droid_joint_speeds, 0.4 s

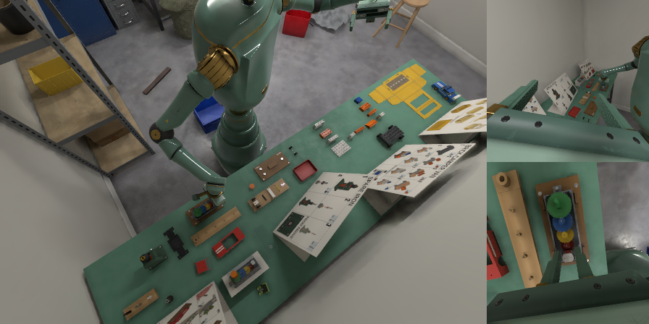R joints -38 47 24 103 68 -92 -42, 182 -571 46, -6 -20 -98, -92 39 -3, 26. L joints 36 57 -6 103 -68 83 -96, 438 248 520, 17 -98 -7, -93 -14 -34, 110. Torso joints 433. Base. Camera 398 -698 1092, -17 34 -93, 87 49 2

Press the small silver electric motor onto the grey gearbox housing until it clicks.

[-0.02, 0.01, 0.13, -0.11, 0.32, 0.04, -0.14, 0.76, 0.00, 0.00, 0.00, 0.00, 0.00, 0.00, 0.00, 0.00, 0.000, 0.000, 0.000, 0.000]
